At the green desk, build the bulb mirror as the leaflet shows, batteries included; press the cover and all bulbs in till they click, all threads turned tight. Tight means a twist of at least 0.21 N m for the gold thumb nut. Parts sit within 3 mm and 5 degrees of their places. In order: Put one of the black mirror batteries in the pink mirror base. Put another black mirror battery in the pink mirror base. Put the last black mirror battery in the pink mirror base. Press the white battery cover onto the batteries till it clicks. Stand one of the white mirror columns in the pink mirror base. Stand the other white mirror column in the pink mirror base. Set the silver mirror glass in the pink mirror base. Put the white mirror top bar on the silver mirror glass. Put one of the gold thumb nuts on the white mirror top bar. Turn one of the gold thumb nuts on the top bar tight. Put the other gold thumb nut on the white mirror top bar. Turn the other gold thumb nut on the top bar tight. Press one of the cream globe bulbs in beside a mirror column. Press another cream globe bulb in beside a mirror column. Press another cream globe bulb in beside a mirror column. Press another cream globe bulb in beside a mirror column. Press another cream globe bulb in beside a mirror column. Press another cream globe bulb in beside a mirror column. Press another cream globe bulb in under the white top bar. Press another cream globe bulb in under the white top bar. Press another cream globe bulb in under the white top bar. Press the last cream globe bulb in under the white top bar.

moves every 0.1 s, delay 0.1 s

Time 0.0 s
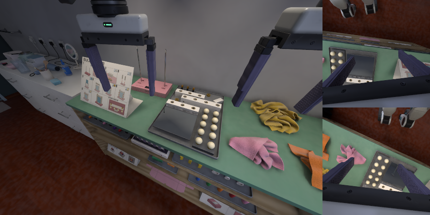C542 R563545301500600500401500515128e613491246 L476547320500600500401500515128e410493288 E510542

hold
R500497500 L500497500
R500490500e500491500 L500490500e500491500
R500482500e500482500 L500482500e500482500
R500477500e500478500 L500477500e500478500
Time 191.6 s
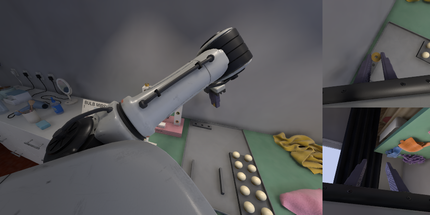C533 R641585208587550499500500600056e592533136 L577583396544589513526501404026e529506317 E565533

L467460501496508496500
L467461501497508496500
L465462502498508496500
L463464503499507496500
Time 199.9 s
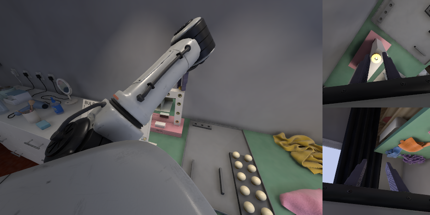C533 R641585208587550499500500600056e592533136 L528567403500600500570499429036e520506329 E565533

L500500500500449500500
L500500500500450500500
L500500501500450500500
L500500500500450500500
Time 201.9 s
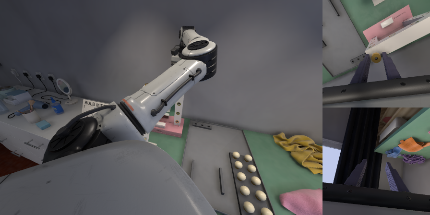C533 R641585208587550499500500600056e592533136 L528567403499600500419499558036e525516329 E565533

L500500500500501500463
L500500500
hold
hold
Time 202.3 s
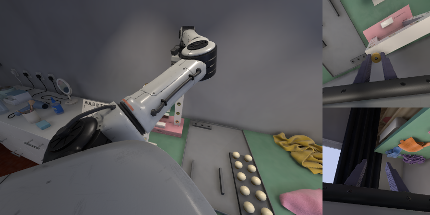C533 R641585208587550499500500600056e592533136 L528567403500600500419499559026e525516329 E565533

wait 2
L500500500500512500500
L500500500500533500500
L500500500500548500500
L500500500500553500500e498494499
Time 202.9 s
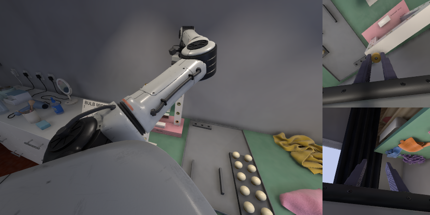C533 R641585208587550499500500600056e592533136 L528567403500600501442499581026e525515329 E565533

L500500500500554500500
L500500500500553500500
L500500501500553500500
L500500501500554500500
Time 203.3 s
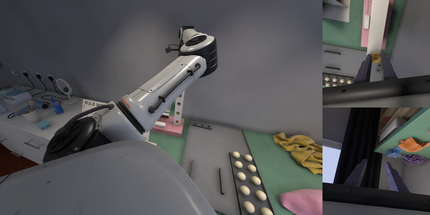C533 R641585208587550499500500600056e592533136 L528567403500600501518499598026e524513328 E565533

L500500501500554500500
L500500501500553500500e495492501
L500500501500553500500
L500500501500554500500
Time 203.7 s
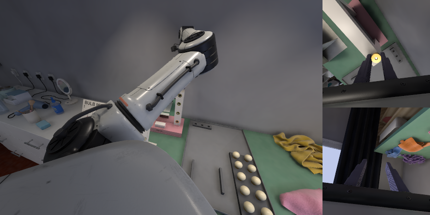C533 R641585208587550499500500600056e592533136 L528567403500600501589499546026e523510328 E565533

L500500501500554500500
L500500501500553500500
L500500501500553500500
L500500501500554500500
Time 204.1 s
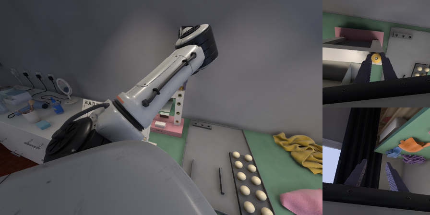C533 R641585208587550499500500600056e592533136 L528567403500600500595500468026e521507328 E565533

L501500501500554500500
L501499501500553500500
L501499501500553500500
L501499501500554500500e493492502
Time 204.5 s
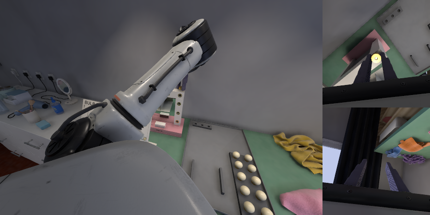C533 R641585208587550499500500600056e592533136 L528567403500600500543500410026e520505328 E565533

L501499501500554500500
L501499501500554500500
L501499500500554500500
L501499500499553500500
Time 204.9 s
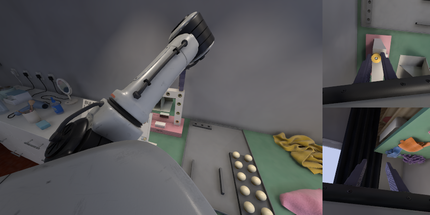C533 R641585208587550499501500600056e592533136 L528567403499600500464500407026e517502328 E565533

L501499500499553500500
L501499500500554500500
L501499500500542500500
L501499500499520500500
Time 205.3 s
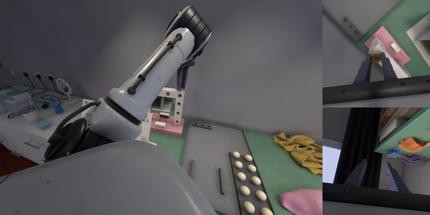C533 R641585208587550499500500600056e592533136 L528567403499600500413500451026e515500329 E565533

hold
hold
L500499500500500500510
hold
hold
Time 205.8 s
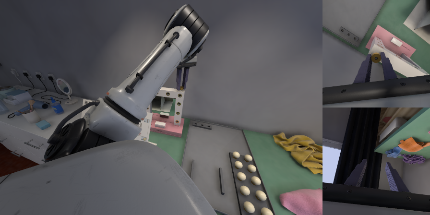C533 R641585208587550499500500600056e592533136 L528567403500600500408499460026e514500329 E565533

hold
hold
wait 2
L500501500
L500501500500496500500
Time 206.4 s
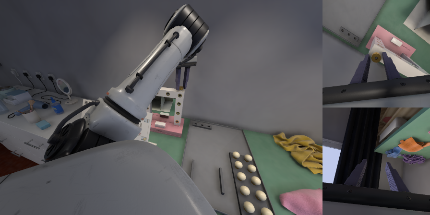C533 R641585208587550499500500600056e592533136 L528567403499600500409499459036e514500329 E565533

L500501500500477500500
L500500500500457500500
L501500500500449500500
L501500500500447500500
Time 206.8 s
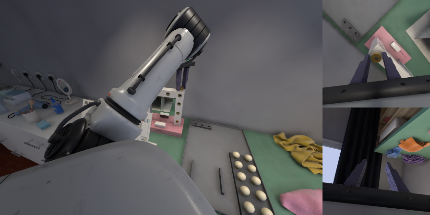C533 R641585208587550499500500600056e592533136 L528567403500600499434499425036e516502329 E565533

L500500500500447500500
L500500500500447500500e504503498
L500500500500446500500
L500500500500446500500
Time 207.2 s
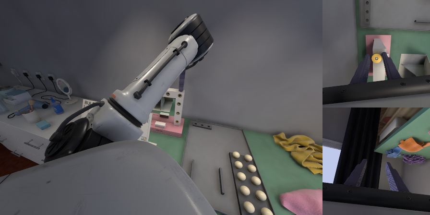C533 R641585208587550499501500600056e592533136 L528568403500600499508499400036e518505329 E565533

L500500500500447501500
L500500500500447501500
L500500500501447500500
L500501500500447500500
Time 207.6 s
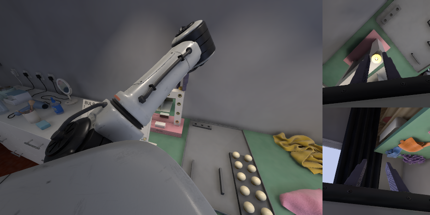C533 R641585208587550499500500600056e592533136 L528568403500600500583500445036e521507329 E565533

L500500500500446500500
L500500501500446500500
L500500500500447500500
L500500500500447500500
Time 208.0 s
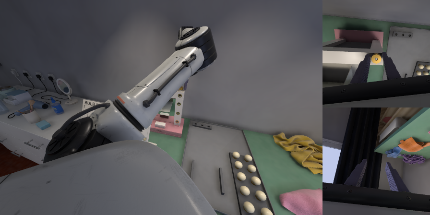C533 R641585208587550499500500600056e592533136 L528568403501600500599499513036e522510329 E565533

L500500500500447501500e502504498
L500500500500447501500
L500500500500446500500
L500500500500446500500
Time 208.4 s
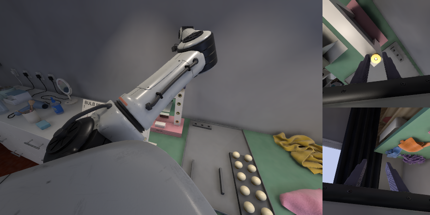C533 R641585208587550499500500600056e592533136 L528567403500600500551499586036e524512329 E565533

L500500500500447500500
L500500500500447500500
L500500500500447500500
L500500500500447500500
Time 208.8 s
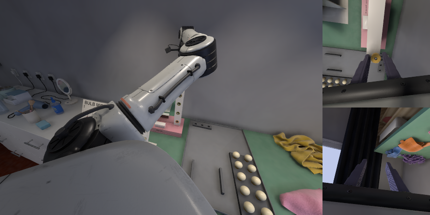C533 R641585208587550499500500600056e592533136 L528567403500600501474499597036e525514329 E565533

L500500500500446500500
L500500500500450500500
L500500500500469500500
hold
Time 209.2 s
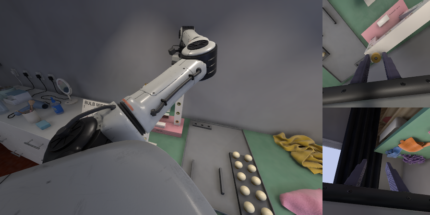C533 R641585208587550499500500600056e592533136 L528567403500600501421499562036e525516329 E565533

hold
L500501500499500500463
hold
L500500500500500500500
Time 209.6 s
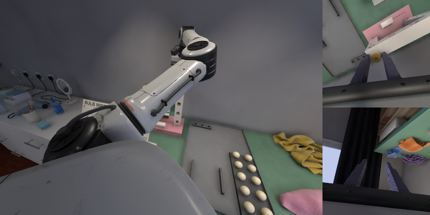C533 R641585208587550499500500600056e592533136 L528568403499600500419500558036e525516330 E565533

hold
hold
hold
L500500500500504500500
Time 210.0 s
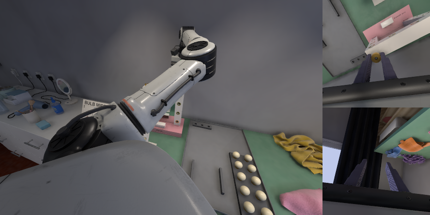C533 R641585208587550499500500600056e592533136 L528568403500600500419500558026e525516329 E565533

L500500500500522500500
L500500500500542500500e498493498
L500500500500552500500
L499500500500553500500
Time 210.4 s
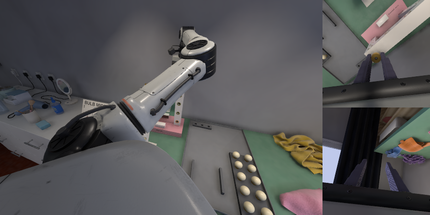C533 R641585208587550499500500600056e592533136 L528567403500600500459500591026e524514329 E565533

L499500501500553500500
L499500501500554500500
L499500501500554499500
L500499501500553499500
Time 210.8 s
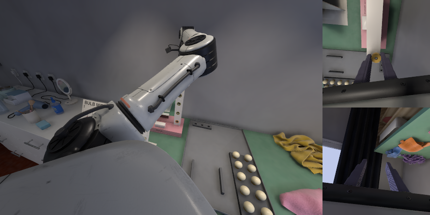C533 R641585208587550499500500600056e592533136 L528568403500600500529500596026e524512329 E565533

L500499501500553500500
L500499502500554500500
L500499502500554500500
L500499502501553500500
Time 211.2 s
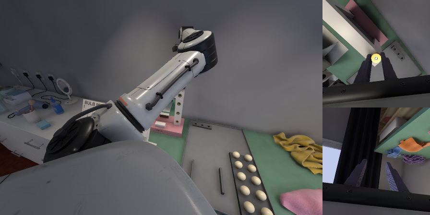C533 R641585208587550499500500600056e592533136 L528568403500600499593500537026e523510329 E565533

L500499502501553499500
L500499502500554499500e493491500
L500499502500554499500
L501499502500554499500
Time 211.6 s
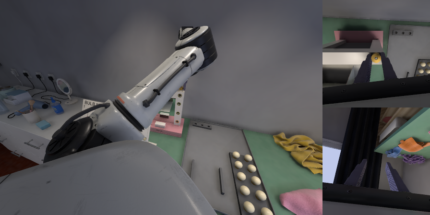C533 R641585208587550499500500600056e592533136 L528568403500600499595500468026e521508329 E565533

L501499502500553499500
L501499502500553499500
L501499501500554499500
L501499501500554499500
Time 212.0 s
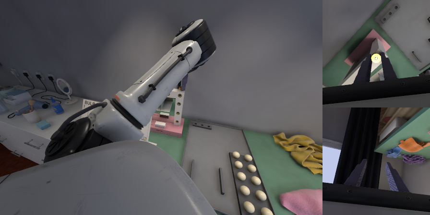C533 R641585208587550499500500600056e592533136 L528568403499600500533500406026e519505329 E565533

L501499501500553499500
L501499501499553499500
L501499501499554499500
L501499500499554499500e491492502
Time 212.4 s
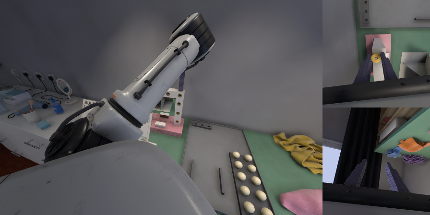C533 R641585208587550499500500600056e592533136 L528568403500600500455500411026e517503329 E565533

L501499500500554500500
L501499500500550500500
L501499500499531500500
hold
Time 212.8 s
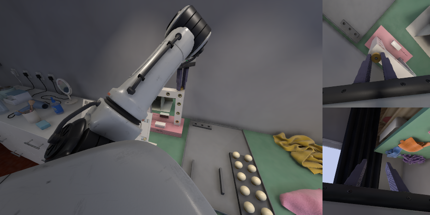C533 R641585208587550499500500600056e592533136 L528568403499600500410500456026e515501329 E565533

L501499500500501500500
L501499500500500500500
hold
L501499500500500500511
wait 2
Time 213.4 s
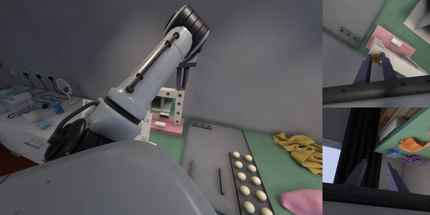C533 R641585208587550499500500600056e592533136 L528568403499600500409499459026e515501329 E565533

hold
hold
hold
L499500500
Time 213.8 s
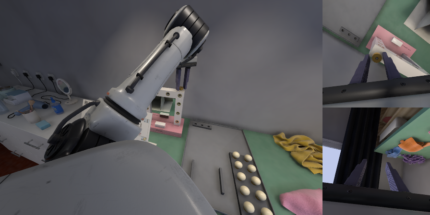C533 R641585208587550499500500600056e592533136 L528568403500600500409499459037e514501329 E565533

hold
L499501500500496500500
L500501500500478500500
L500501500500458500500
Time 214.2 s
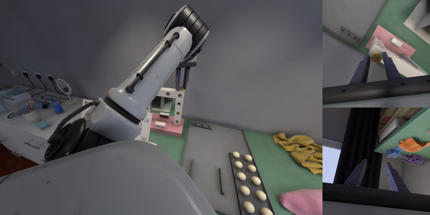C533 R641585208587550499500500600056e592533136 L528568403500600500415499447037e515501329 E565533

L501500500500448500500
L500500500500446500500
L500500500500447500500
L500500500500447500500
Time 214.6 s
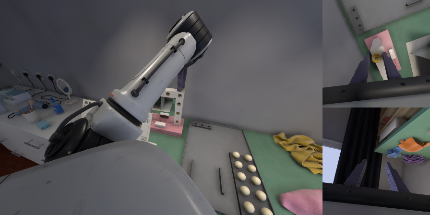C533 R641585208587550499500500600056e592533136 L528568403500600499478499402037e518504329 E565533

L500500500500447500500
L500500500500447500500
L500500500500446501500
L500500500500446501500e503503499
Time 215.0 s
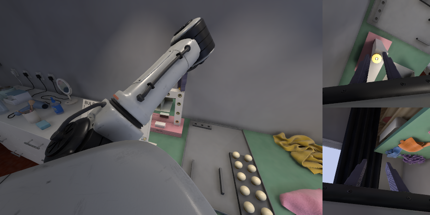C533 R641585208587550499500500600056e592533136 L528568403500600499547499411037e520507329 E565533

L500500500500447500500
L500500500500447500500
L500501500500447500500
L501500500501447500500
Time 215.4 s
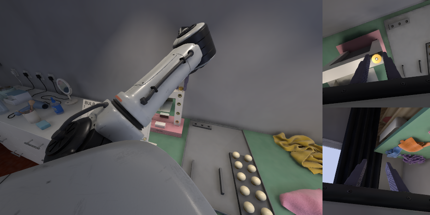C533 R641585208587550499501500600056e592533136 L528568403501600500598499482037e521509329 E565533

L500500500500446500500
L500500500500446500500
L499500501500447501500
L500500500500447501500
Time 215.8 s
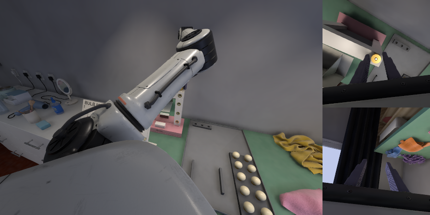C533 R641585208587550499500500600056e592533136 L528568403500600500581500559037e523511329 E565533

L500500500500447500500
L500500500500447500500
L500500500500446500500
L500500500500446500500
